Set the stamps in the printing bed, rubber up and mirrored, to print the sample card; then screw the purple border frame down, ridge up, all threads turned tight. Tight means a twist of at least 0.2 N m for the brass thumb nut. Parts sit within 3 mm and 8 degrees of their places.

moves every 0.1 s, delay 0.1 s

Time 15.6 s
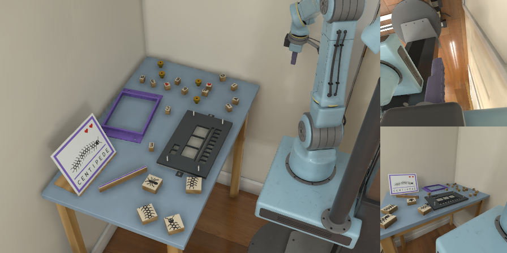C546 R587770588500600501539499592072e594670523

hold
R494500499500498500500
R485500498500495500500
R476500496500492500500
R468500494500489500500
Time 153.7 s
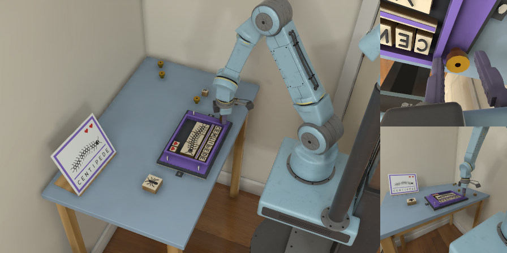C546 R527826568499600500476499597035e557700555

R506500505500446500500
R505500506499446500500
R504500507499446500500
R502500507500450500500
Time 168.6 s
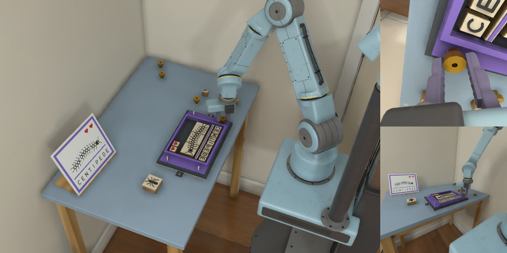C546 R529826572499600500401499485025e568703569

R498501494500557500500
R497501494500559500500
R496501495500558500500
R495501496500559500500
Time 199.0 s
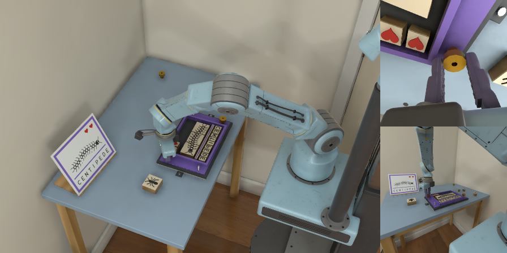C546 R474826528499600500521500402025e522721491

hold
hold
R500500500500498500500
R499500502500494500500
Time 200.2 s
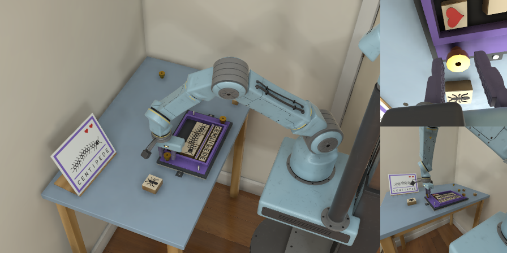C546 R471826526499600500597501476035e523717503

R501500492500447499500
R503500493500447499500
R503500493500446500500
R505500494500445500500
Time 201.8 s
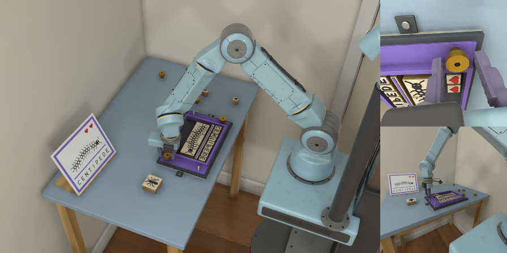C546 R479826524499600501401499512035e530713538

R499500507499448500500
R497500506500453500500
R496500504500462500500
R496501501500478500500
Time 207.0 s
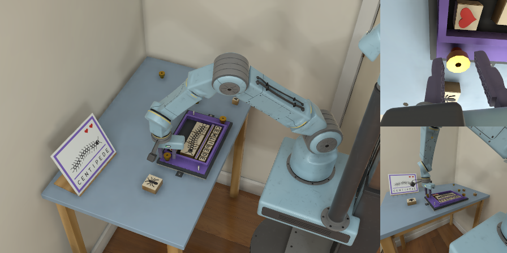C546 R470826525499600500600501500035e524716506

R502500493500446499500
R504500493500446500500
R505500494500446500500
R506500496500446500500
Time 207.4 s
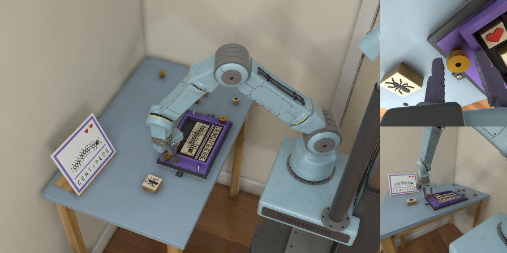C546 R472826522499600500569501573035e525714514

R507500497500446499500
R508500498500445499500
R508500500500446500500
R508500502500446500500
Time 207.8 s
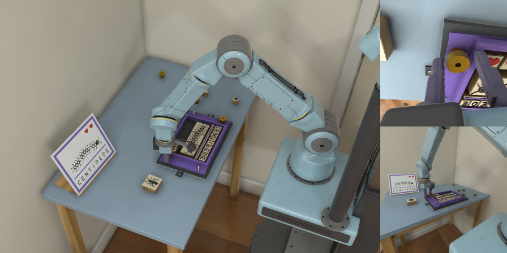C546 R475826521499600500494500600035e527713522

R508500503500447500500
R506500504500447500500
R505500505500446499500
R504500506500446499500
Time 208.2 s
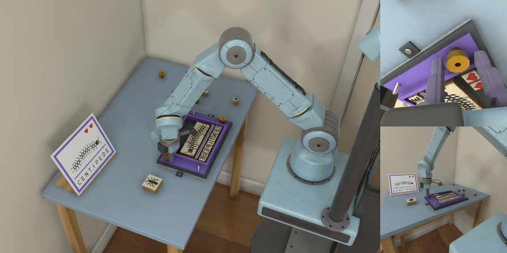C546 R478826522499600500423499564035e529712531

R503500507499447500500
R502500508499446500500
R500500508500445500500
R498500507500448500500
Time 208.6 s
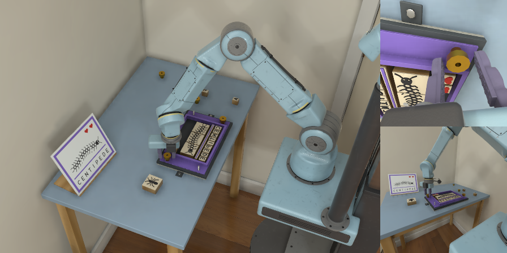C546 R479826525499600500401499488035e530714542

R496500506500454500500
R496500504500465500500
R496500501500481500500
R498500499500495500465
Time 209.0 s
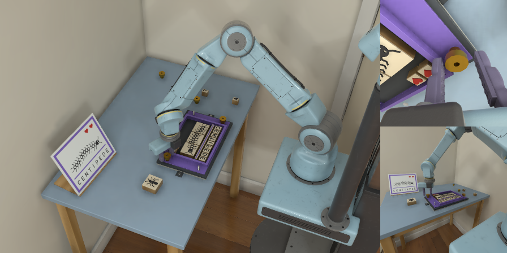C546 R477826528499600500425499433035e531717550

hold
hold
hold
hold
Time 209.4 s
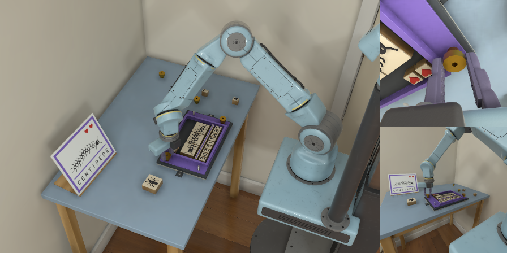C546 R477826527499600500426499433025e531717550

hold
R501500499500508500500
R502501497500528500500
R502501495500545500500
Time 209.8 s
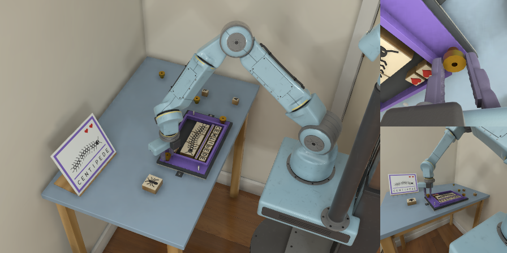C546 R477826527499600500420499440025e531717549

R502501494500553500500
R501501493500556500500
R499501493500557500500
R498501494500558500500
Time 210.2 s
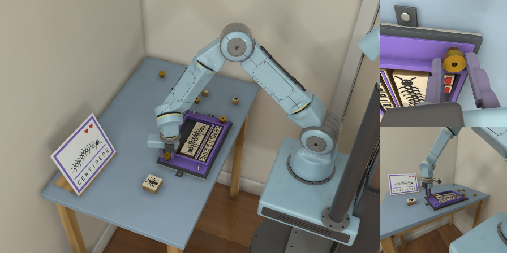C546 R478826525499600500401499516025e530714541

R496501494500558500500
R495501495500558500500
R494501496500559500500
R493501498500558500500
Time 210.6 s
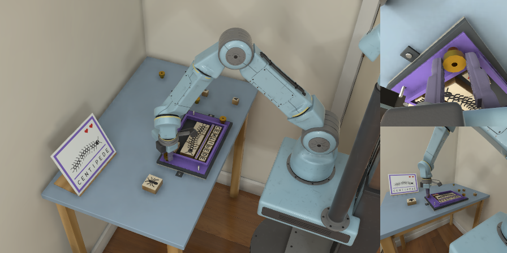C546 R476826522499600500448500586025e528713531

R493501499501559500500
R493501501501558500500
R493501502500557501500
R494501504500559501500
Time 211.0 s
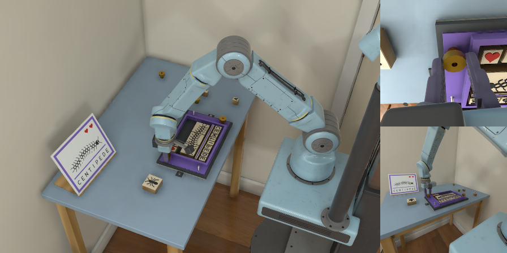C546 R474826522500600500533500595025e527713521

R495501505500559500500
R497501506500559500500
R499501507500559500500
R501501507500558500500
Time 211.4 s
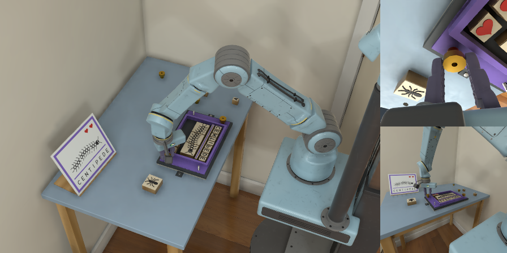C546 R472826524499600500593501536025e525714512

R502501506501559500500
R504501506501559500500
R505500504500558500500
R505500503500554500500
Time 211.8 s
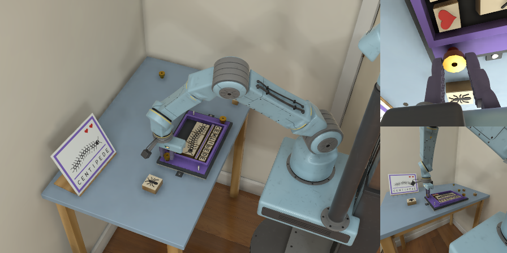C546 R472826526499600500587501451025e524717503

R504500501500534500500
R503500500500513500500
R503500499
hold
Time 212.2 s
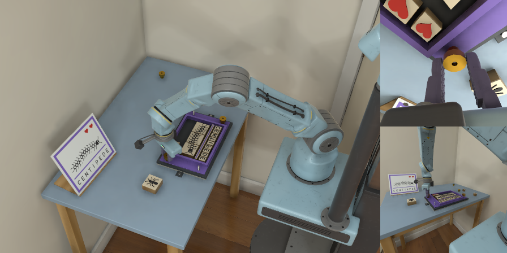C546 R472826527499600501560501420026e523719497

R503500498499500499510
R502500498499500499509
hold
hold
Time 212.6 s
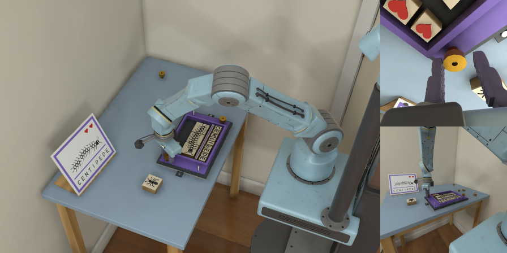C546 R472826527499600500560501420035e523719497

R502499499
R501491502500498500500
R500482509500495500500
R498485529500485501500
R495494549501474501500
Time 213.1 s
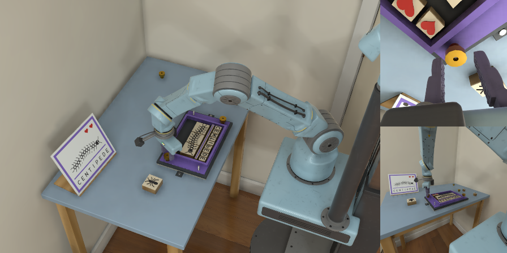C546 R473822529499600500562501422035e525716498

R495500560502469502500
R495501562502466502500
R495501564502465502500
R495501563503466502500
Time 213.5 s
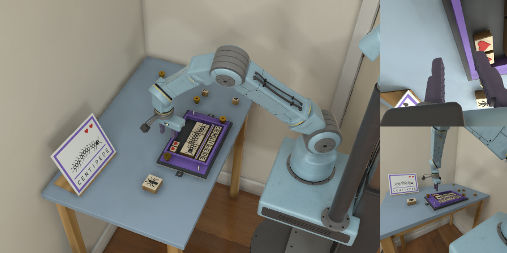C546 R471821553495600502590505456035e523716518

R496500564504465502500
R495501565504465502500
R495501564504466502500
R495501563504466502500
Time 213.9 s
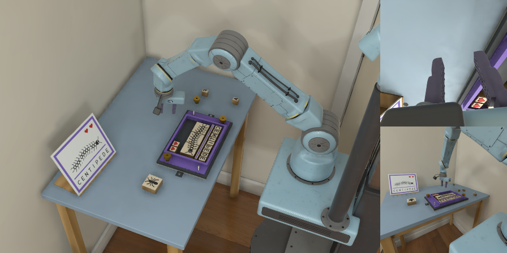C546 R468821581491600503599509507035e524720541

R495501562505466502500
R495501564506466502500
R495501563506466501500
R495501562506466501500
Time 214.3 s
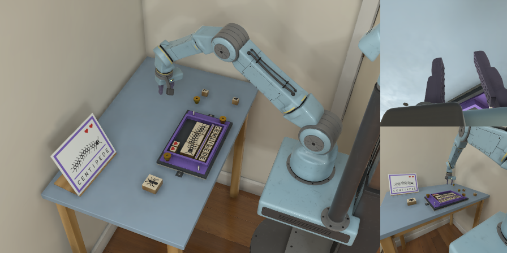C546 R466821609486599505583509556035e528729562

R495502560506468501500
R495502554506471501500
R496506539505478501500
R497510524503486501500
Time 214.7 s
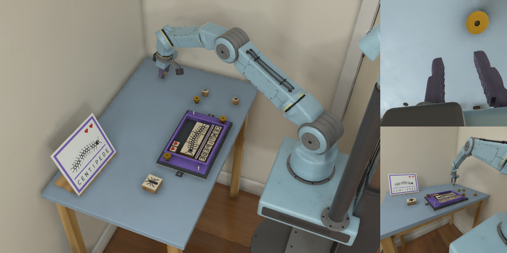C546 R465822634482598507548503588035e531746579

R497507511
R498503504
R500500500
hold
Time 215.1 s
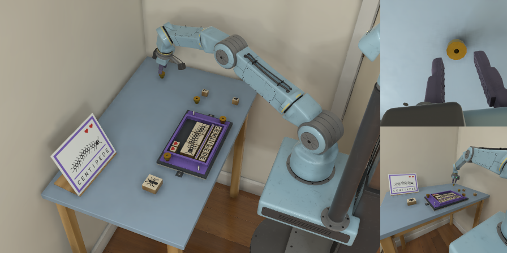C546 R464824641481598507536500593035e531755584

R499501500
R498506502500504500500
R497512503500509500500
R497515503500508500500
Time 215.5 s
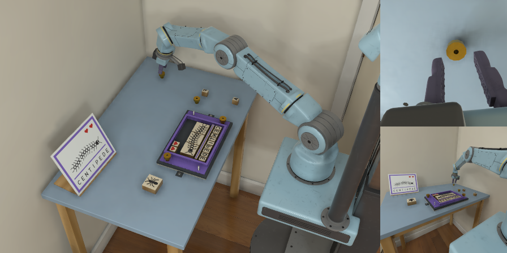C546 R464825642481598508539500592035e531756584

R499513502500504500465
R500508501
hold
hold
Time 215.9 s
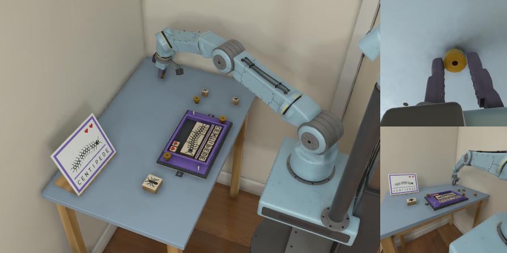C546 R463831643482598509546500589026e530760584

hold
hold
R500499500
R500488500
R501475499500499500500
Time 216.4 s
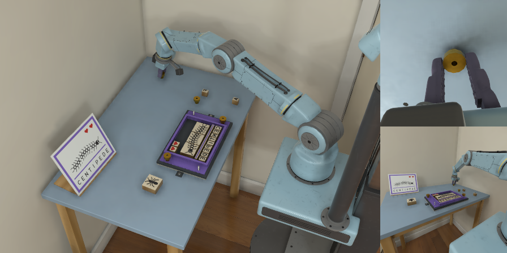C546 R463831643482598509546500589025e530760584

R507470489500494499500
R514473478500487499500
R519477469500482499500
R523487462500478498500
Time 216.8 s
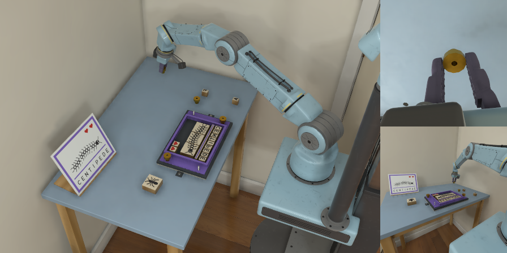C546 R466820638481598508537500593025e533747581

R525497458499477498500
R528499453499474498500
R531499447499470499500
R533500442499467499500
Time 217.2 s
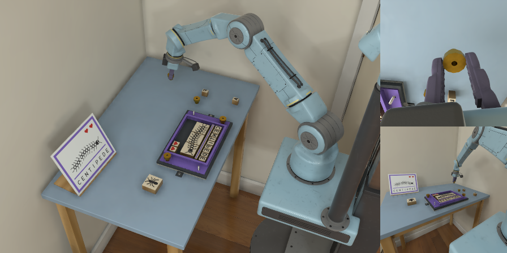C546 R476817620482598501503499600025e542727576

R534500442499467500500
R534500443498468501500
R533499445498469502500
R528503454498474502500
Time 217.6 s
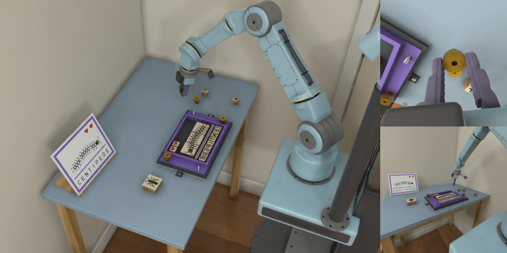C546 R491816595483598492455499589025e554713572

R519509468499482501500
R510510483499490500500
R503505494
hold
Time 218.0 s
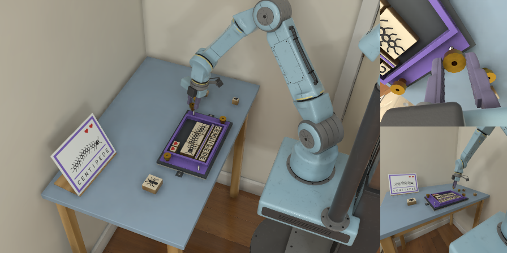C546 R499819580485598487431499573025e560709571

R500500500500500500500
hold
R500500501
R501501503
R502502503
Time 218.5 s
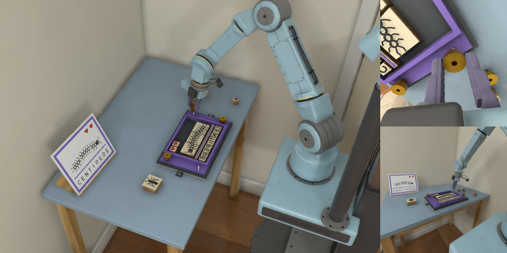C546 R500819580485598486431499572025e560709571

R502503502
R501504501
R500504500
R499503500
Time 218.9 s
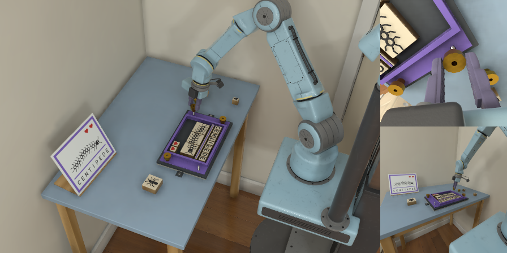C546 R500821581485598486431500572025e560710572

R500503500
R500503500
hold
hold
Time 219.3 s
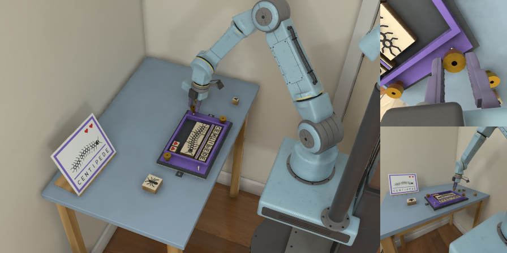C546 R500822581485598486431499572025e559710573

hold
R500506500
R500511500500500500510
R500509500
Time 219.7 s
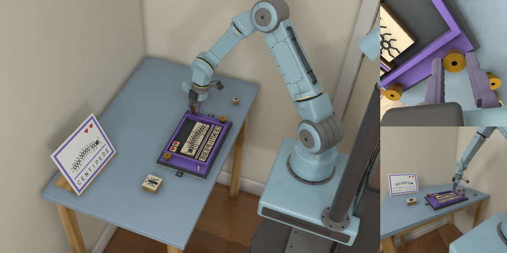C546 R500824581485598486431500572025e558711573

hold
hold
hold
R501499499501496500500
R503499499501491499500
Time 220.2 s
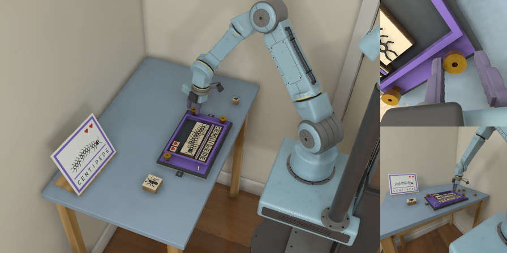C546 R500825581485598486431500572035e558712574

R503499500502484498500
R502500502504477498500
R502500503505471497500
R503500504506468497500
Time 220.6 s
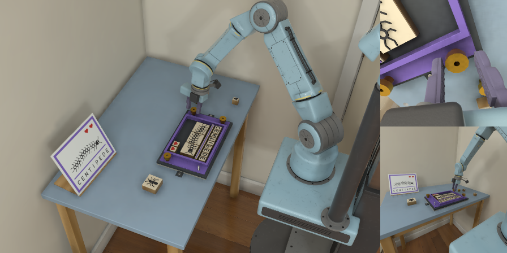C546 R501825581490599487416499555035e557713574

R502500505506466498500
R501500505506465499500
R500500505506469499500
R500500504505474500500
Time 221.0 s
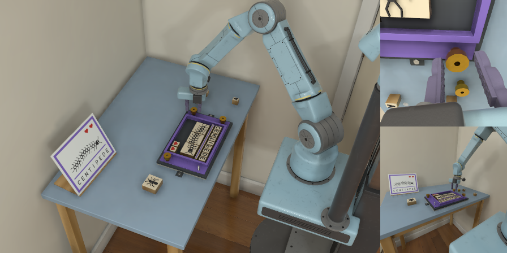C546 R502825583498600494400499507035e556714575

R499500502504481500500
R499500502502489500500
R497500500501495500500
R498500500500499501465
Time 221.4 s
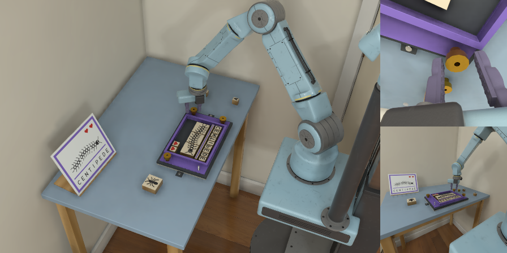C546 R502825584500600500403500478035e556714574

hold
R499500500500500500500
hold
hold
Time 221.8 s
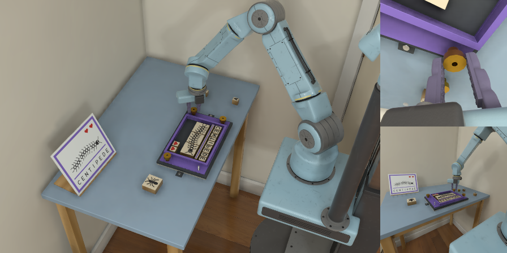C546 R501825584499600500403499476026e556714574

hold
R500500500500504500500
R500501497500523500500
R499501495500544500500
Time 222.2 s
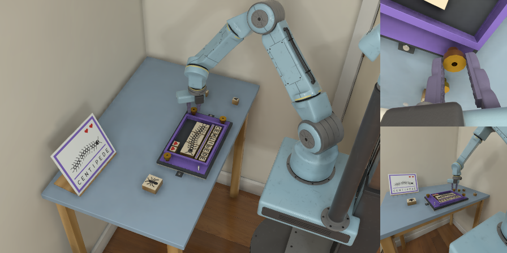C546 R501825584499600500402499478025e556714574

R498502494500554500500
R497502494500558500500
R496501495500559500500
R495501496500559500500
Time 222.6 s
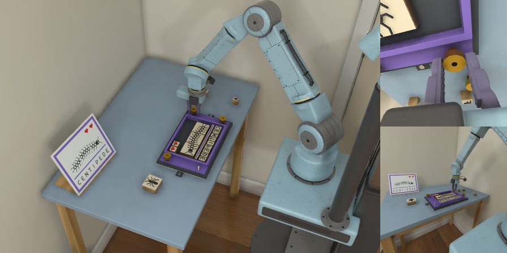C546 R501825582499600500413499550025e551711567

R494501497500558500500
R493501499500558500500
R493501500500559500500
R493501502500558500500
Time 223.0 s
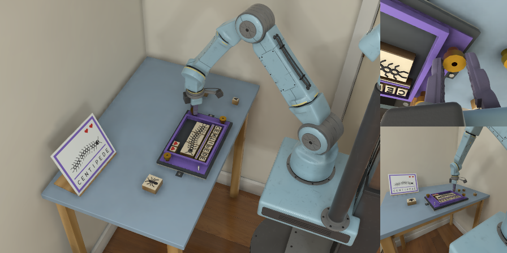C546 R499825580499600500483500599025e544710558

R493501503500559500500
R494501505500558500500
R495501506500558500500
R496501507500559500500
